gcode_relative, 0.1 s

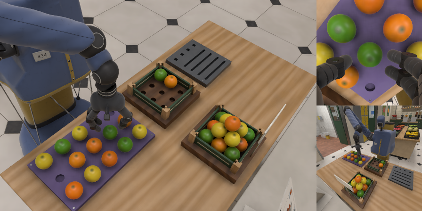R 599 -35 76, 0 0 -100, -66 -75 0, 58, tips 0 -41 176, 15 40 178, -15 40 178. Base. Camera 1122 -370 945, -43 47 -77, 67 74 8

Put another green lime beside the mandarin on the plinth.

G91 G1 X0.1 Y-0.1 Z-4.4 A0.0 B0.0 C0.0 S58.4
